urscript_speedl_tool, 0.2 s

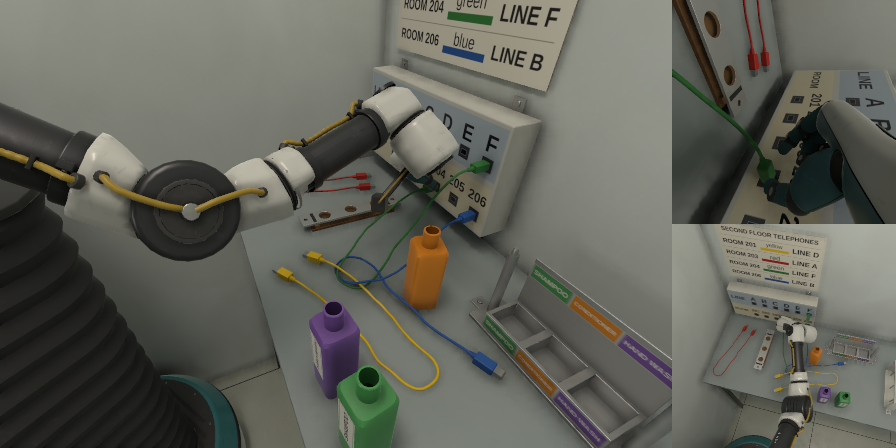R 173 337 594, 59 71 38, -49 -5 87, 17, tips 15 24 124, 15 69 126, 6 43 73, -10 40 66, -22 39 58. Base. Camera 442, -1 60 80, 100 2 0

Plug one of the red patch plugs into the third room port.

speedl(in_tool([0.010, 0.095, -0.141, 0.16, 0.05, -0.03]), a=5)
rq_move(211)
set_thumb([0.000, 0.000, 0.000])
set_index([0.000, 0.000, 0.000])
set_middle([0.001, 0.005, 0.004])
set_ring([0.000, 0.000, 0.000])
set_little([0.000, 0.000, 0.000])
set_base([0.000, 0.000, 0.00])
